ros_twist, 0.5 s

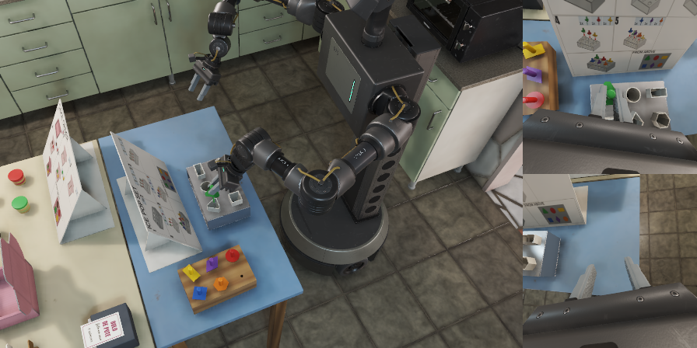R 579 -292 186, 56 17 -81, 28 -96 0, 52. L 651 161 196, 56 -13 -82, -22 -98 0, 13. Camera 819 1013 1501, -21 -53 -82, -94 35 2

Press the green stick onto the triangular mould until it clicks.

right_twist: {linear: {x: 0.000, y: 0.000, z: 0.000}, angular: {x: 0.00, y: 0.00, z: 0.00}}
right_gripper: {position: 0.052}
left_twist: {linear: {x: 0.000, y: -0.002, z: -0.073}, angular: {x: 0.00, y: 0.00, z: 0.00}}
left_gripper: {position: 0.006}
